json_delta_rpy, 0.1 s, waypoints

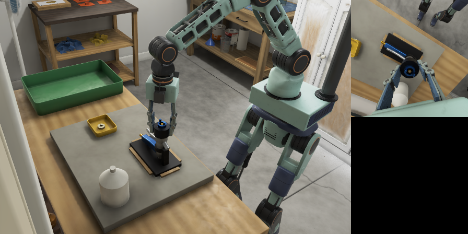R 576 -112 1032, -1 0 -100, -61 79 1, 53. Base. Camera 1143 560 1698, -56 -60 -58, -75 66 4

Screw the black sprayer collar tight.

{"arm": {"position": {"x": 0.3, "y": 0.0, "z": -0.7}, "rotation": {"roll": -0.7, "pitch": -0.3, "yaw": -15.4}, "grip": 0.31}}
